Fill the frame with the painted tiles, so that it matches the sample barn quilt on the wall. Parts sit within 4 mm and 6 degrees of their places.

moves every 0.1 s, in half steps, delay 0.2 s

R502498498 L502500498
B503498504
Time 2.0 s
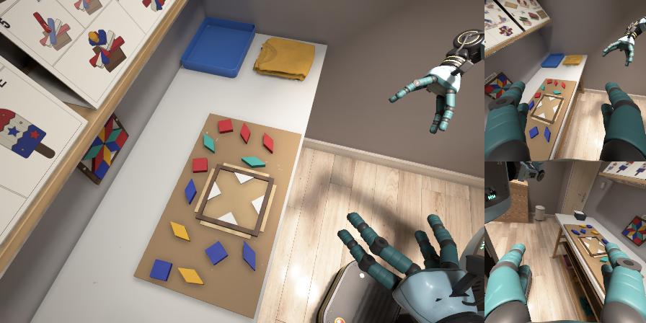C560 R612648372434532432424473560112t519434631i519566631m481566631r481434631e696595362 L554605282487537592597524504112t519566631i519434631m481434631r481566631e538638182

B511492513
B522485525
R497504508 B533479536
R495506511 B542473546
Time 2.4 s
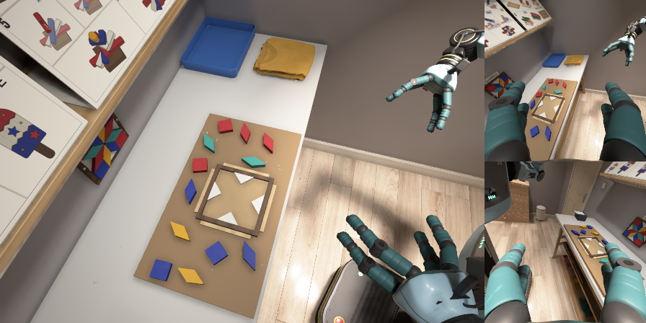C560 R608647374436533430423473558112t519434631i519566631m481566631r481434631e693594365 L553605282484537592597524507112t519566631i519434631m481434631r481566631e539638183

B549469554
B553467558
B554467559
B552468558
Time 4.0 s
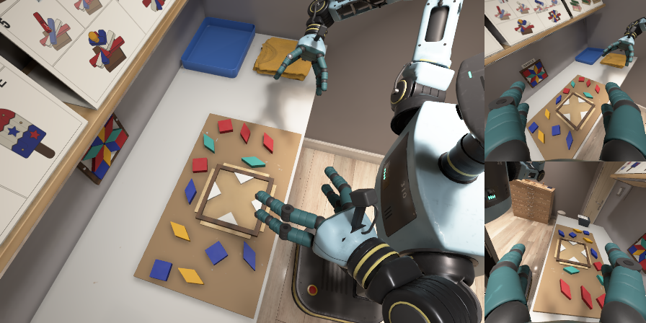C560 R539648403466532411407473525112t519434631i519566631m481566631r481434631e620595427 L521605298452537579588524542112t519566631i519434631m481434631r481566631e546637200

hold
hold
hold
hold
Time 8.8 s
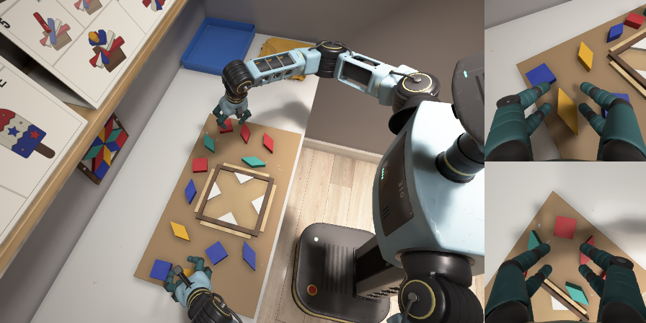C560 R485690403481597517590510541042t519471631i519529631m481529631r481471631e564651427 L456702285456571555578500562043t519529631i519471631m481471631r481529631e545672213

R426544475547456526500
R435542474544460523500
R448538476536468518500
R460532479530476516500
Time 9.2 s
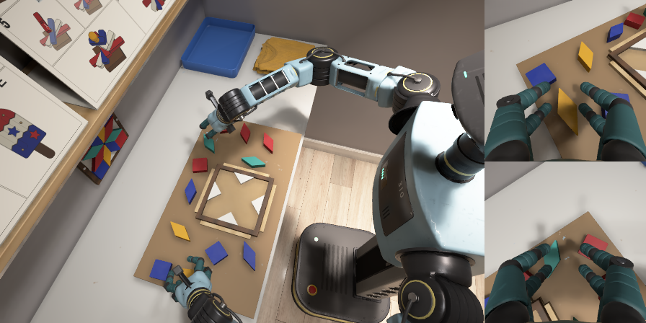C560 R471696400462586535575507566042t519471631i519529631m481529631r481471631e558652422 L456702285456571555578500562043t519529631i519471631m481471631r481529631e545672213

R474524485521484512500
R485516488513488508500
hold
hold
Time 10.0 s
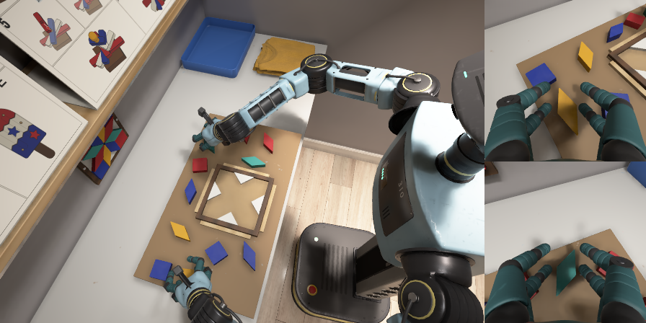C560 R463701396448574542563499578042t519471631i519529631m481529631r481471631e554655417 L456702285456571556579500562043t519529631i519471631m481471631r481529631e545672213

hold
L504498500
R504498500 L504496500
L504496500
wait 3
L506512503
L509524505
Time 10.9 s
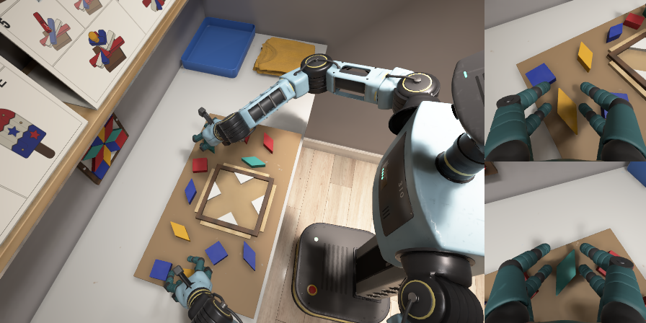C560 R463701396448574542563500578042t519471631i519529631m481529631r481471631e555655417 L457701285456571556579500562043t519529631i519471631m481471631r481529631e545672213

L509528505500502500500
L506522503t500496500i500505500m500505500r500495500
L504514500
Lt500496500i500505500m500505500r500495500
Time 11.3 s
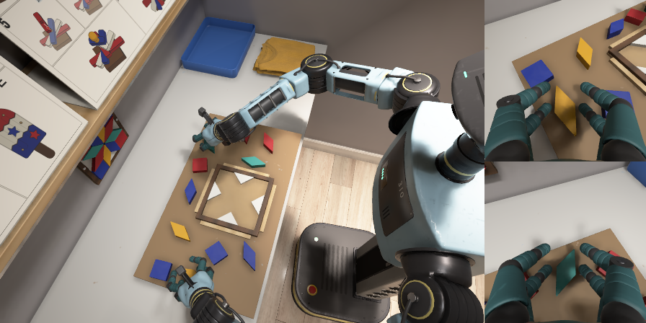C560 R463701396448574542563500578042t519471631i519529631m481529631r481471631e555655417 L457705285456571556579500562042t519529631i519471631m481471631r481529631e545673213

Lt500499500i500502500m500502500r500498500
Lt500494499i500509498m500509498r500491498
L502498500t500488497i500519494m500519494r500481494
Lt500482494i500527489m500528489r500472489
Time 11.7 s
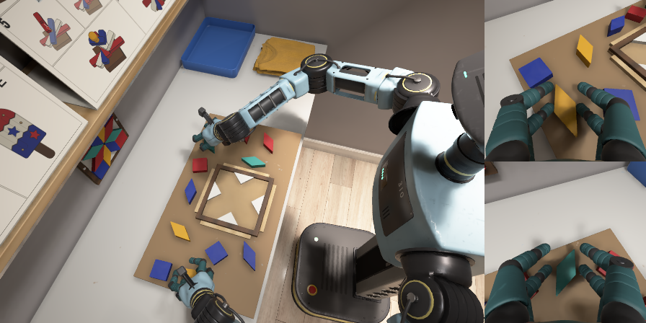C560 R463701396448574542563500578042t519471631i519529631m481529631r481471631e555655417 L458706285457571556579500561034t519525631i519476631m481475631r481525631e546673213

Lt500502501i500495501m500501500r500500501
L502494500i500487504
L502474500e496500504
L504450504m500501500
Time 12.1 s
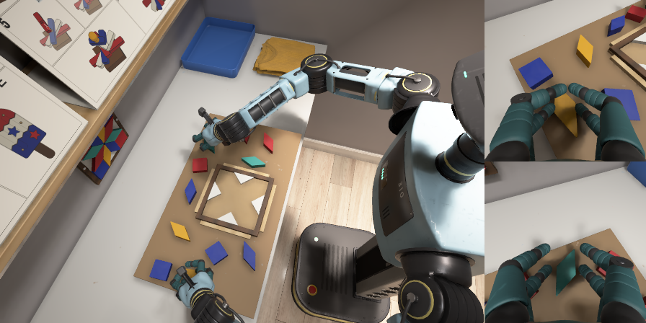C560 R463701396448574542563500578042t519471631i519529631m481529631r481471631e555655417 L457706285457571556579500561008t519515628i519491627m481477631r481524631e546673213

L514442518r500498499
L530448536500504500500r500497498
L549458560500506500500
L567468582500510500500m500502500r500497499
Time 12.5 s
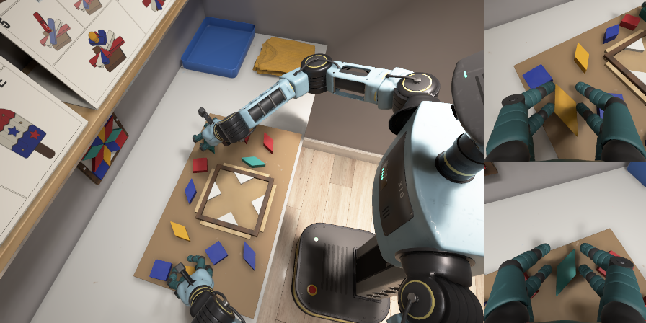C560 R463701396448574542563500578042t519471631i519529631m481529631r481471631e555655417 L458699287457571556579500561029t519522631i519478631m481476631r481525632e545672213

L583476604500512500500
L595482620500514500500r500497499
L602490629500514500500m500503499
L604496631500514500500r500496499e481542562
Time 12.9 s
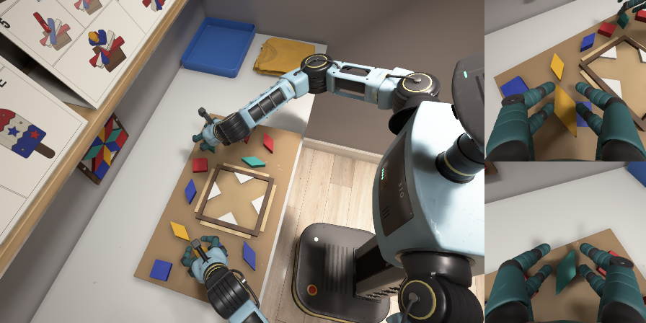C560 R463701396448574542563500578042t519471631i519529631m481529631r481471631e555655417 L469694300460571558582500557029t519522631i519477631m481476632r481524631e544673214

L602502627502514500500m500504499r500496500e484546571
L595508620502514500500
L583512602502512500500m500504499
L569516584500510500500
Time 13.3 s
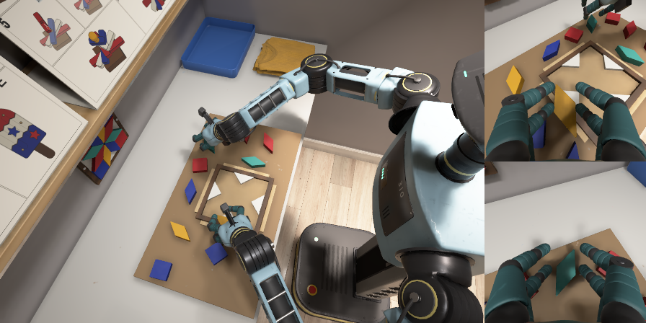C560 R463701396448574542563500578042t519471631i519529631m481529631r481471631e555655417 L485694321464571561586500551029t519522631i519477631m481476631r481524631e541679223

R502498500 L551518560m500505499
L534518538
L520512518500504500500
L509506507m500505499
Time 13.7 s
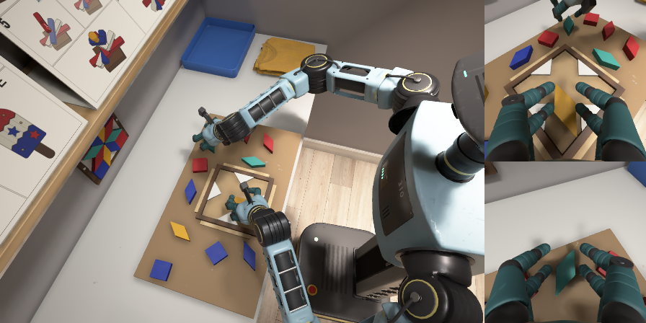C560 R463701396448574542563500578042t519471631i519529631m481529631r481471631e555655417 L496697335467571562588501547029t519522631i519477631m481476631r481524631e539684233

Lr500495499
L502500500m500506499
hold
hold
hold
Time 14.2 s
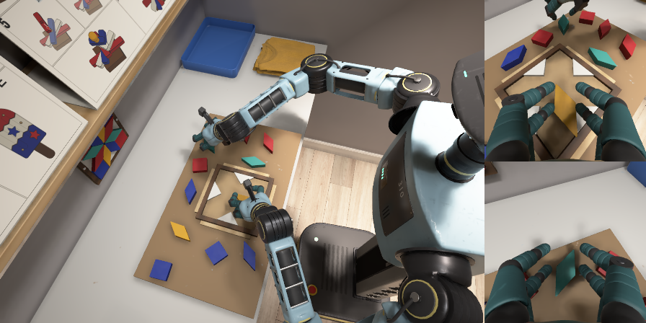C560 R463701396448574542563500578042t519471631i519529631m481529631r481471631e555655417 L497698337468571563589501545029t519522631i519477631m481477631r481524631e539685234

hold
L500500498
Lr500494498
Lm500506498
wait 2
R504512500 L504510498502500500500r500494499
R506526501500500502500 L504520498
R506530501 L504528496m500507498
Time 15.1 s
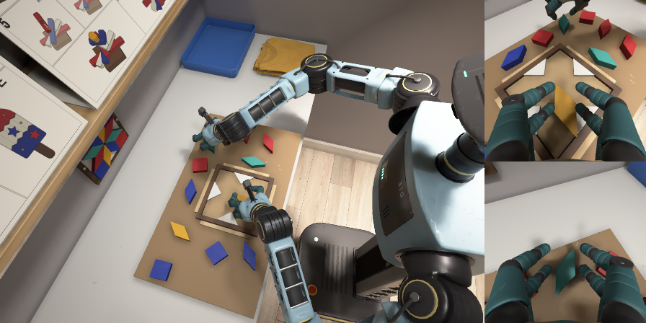C560 R463701396448574542563500578042t519471631i519529631m481529631r481471631e555655417 L497699336468571563589500545029t519522631i519477631m481477631r481524631e539685234

R504526500t500505500i500495500m500495500r500505500 L504528498
L504522498r500493498
Rt500505500i500495500m500495500r500505500 L506514499t500507500i500494500m500500499r500499499
R502500498t500503499i500495499m500495499r500505499 Li500493500m500498499r500500499
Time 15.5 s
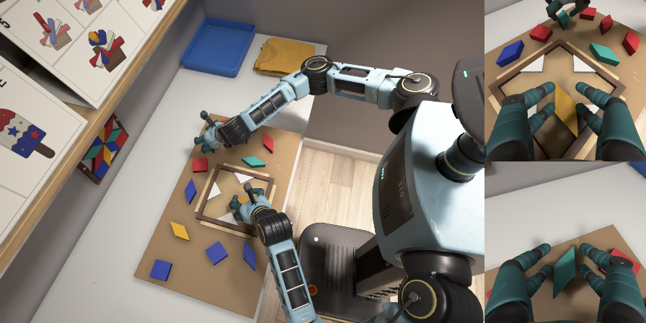C560 R464706397448574542563500577038t519473631i519527631m481527631r481473631e555657417 L498703336468570563589500545029t519522631i519477631m481477631r481524631e541686233

Rt500509497i500487496m500486496r500514496 Lm500498499r500501499
Rt500514495i500479492m500478492r500522492 L504500498i500497500m500498500r500502499
R502494498t500512496i500482493 Lm500497500r500503499
R502474498t500494503i500508503m500500501r500500501 Lm500497501r500504500
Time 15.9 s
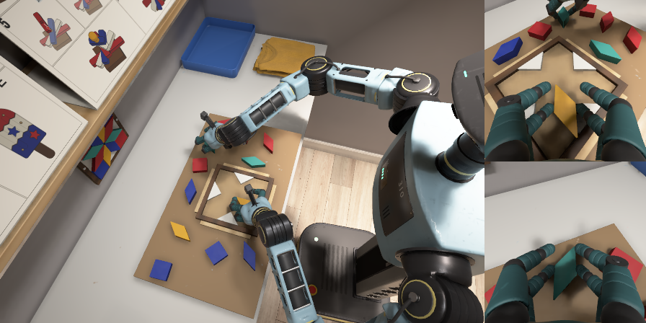C560 R464707397448574542563500578022t519480630i519519630m481523631r481477631e555657417 L498704336468570563589500545042t519529631i519471631m481475630r481525631e542687232

R502450498500498500500t500489504 L502496500m500497501r500503501
R505442491500492500500 L502478500
R508450481500482500500t500496501 L500458498
R510462465500470500500 L487458494m500499500
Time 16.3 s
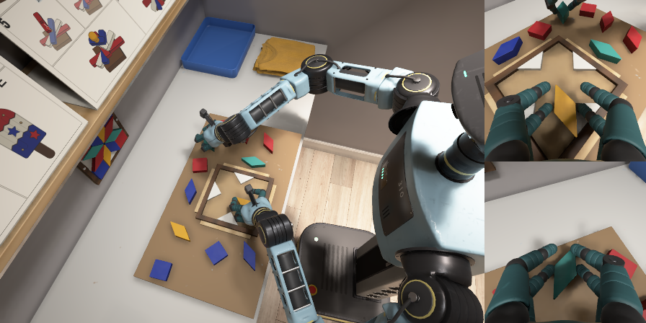C560 R464702396447574542563500578023t519479631i519518630m481524632r481476632e555656417 L498704336468570563589500545042t519529631i519471631m481472631r481528631e542687232

R514472449500456500500m500498499r500502499 L467468486
R517480438500444500500m500497499r500503499 L440478477502502500500e484484498
R520484428500436500500 L419480468
R521488424500432500500 L396482460504502500500
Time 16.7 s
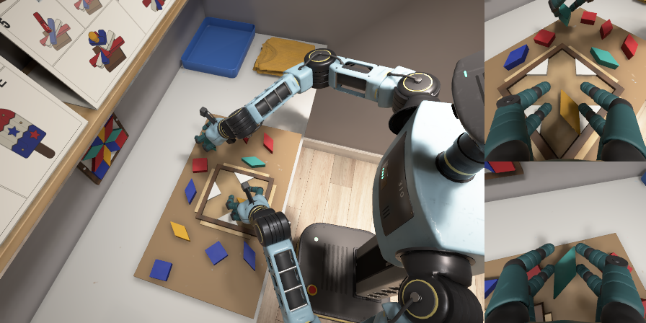C560 R465696390441574532548500588030t519477631i519523631m481524632r481476632e557653420 L495698335468570563589500545042t519529631i519471631m481471631r481529631e540685233

R523490420500430500500m500497499r500503499 L382484454
R521492420500430500500 L373492449504500502500
R523494420500430500500r500504499 L371496449504500502500
R523496420500428500500m500496499 L375504449504500504500
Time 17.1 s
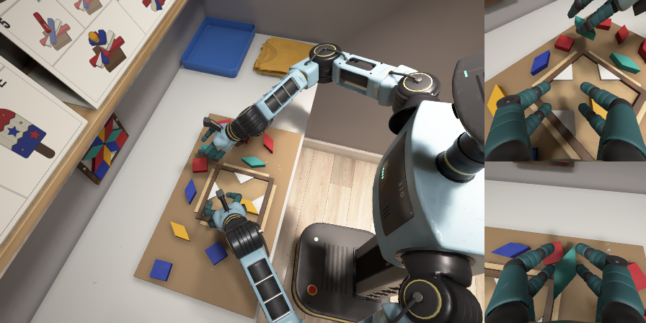C560 R468694377433574508512500599030t519477631i519523631m481524631r481476631e561652424 L478696329469569565590499544042t519529631i519471631m481471631r481529631e536681232

R523496420500428500500 L382510454504502504500
R523498420498428500500 L398516460
R523500420498428500500 L417518468502500502500
R523502420498428500500 L442522475
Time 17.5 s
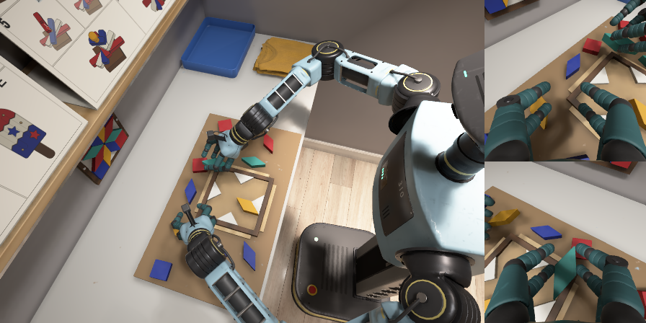C560 R472694364436574482472499596030t519477631i519523631m481524631r481476631e563651426 L457697321469568567590499543042t519529631i519471631m481471631r481529631e531676234

R523504420498428500500m500495499r500505499 L464522484
R525506420498430500500 L483518492
R525506420498430500500
R525508422498432500500
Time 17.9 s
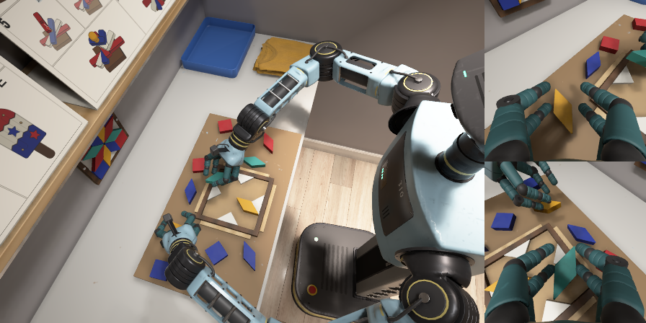C560 R475694350448575458437500578030t519477631i519523631m481524631r481476631e561651425 L448700317469567567590499543042t519529631i519471631m481471631r481529631e528675237

R522508428500436502500m500495499r500505499
R519510438500444502500
R516510449500454502500r500506499
R512512465500466500500m500494499
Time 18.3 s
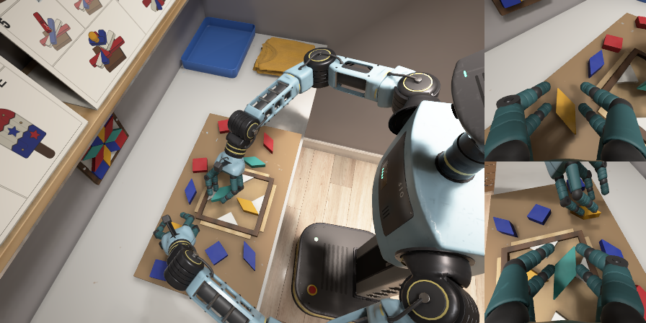C560 R480696338467575442413500549030t519477631i519523631m481524631r481476631e557652420 L447701317468567567590500543042t519529631i519471631m481471631r481529631e528675238

R511514477500478500500
hold
hold
Rr500506498
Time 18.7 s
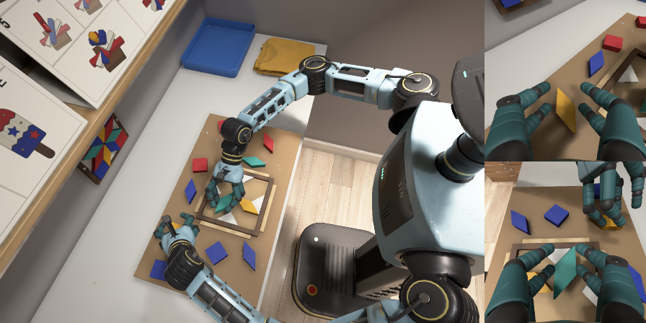C560 R481698332479574437405500532030t519477631i519523631m481524631r481476631e553655415 L447701317468567567590500543042t519529631i519471631m481471631r481529631e528675238

R502500500m500494498
hold
Rm500493498r500506498
R502506500 L502506500
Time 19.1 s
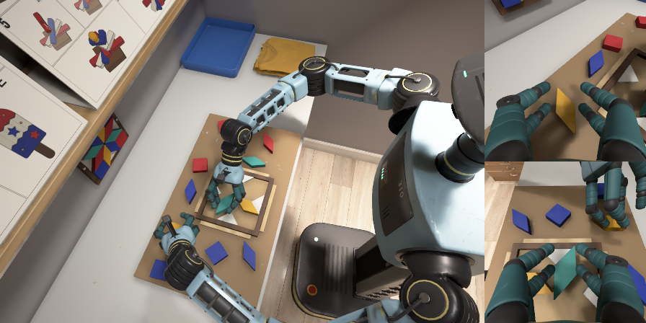C560 R482699331479574437405500531030t519477631i519523631m481524631r481477631e553655414 L447701317468567567590500543042t519529631i519471631m481471631r481529631e528675238

R502516498 L502518502
R502526498r500507499 L504528502
R502530498 L504528502
R502526498 L504520500t500495500i500505500m500505500r500495500
R502518496 Le503510510
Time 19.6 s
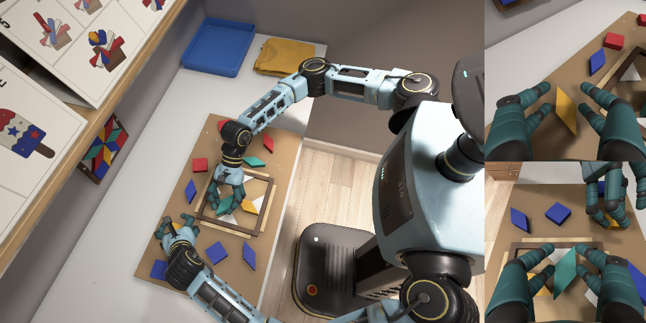C560 R482701331479575437405500531030t519477631i519523631m481523631r481477631e553656414 L447703317468567567590500543042t519529631i519471631m481471631r481529631e528675238

R502510496t500494500i500506500m500500499r500500499 Lm500505500r500495500
R502504496m500501499r500499499 Li500503500
Ri500506500m500502499r500498499 Lt500492498i500512497m500513497r500487497
Rm500502500r500498499 Lt500486495i500522492m500523492r500477492
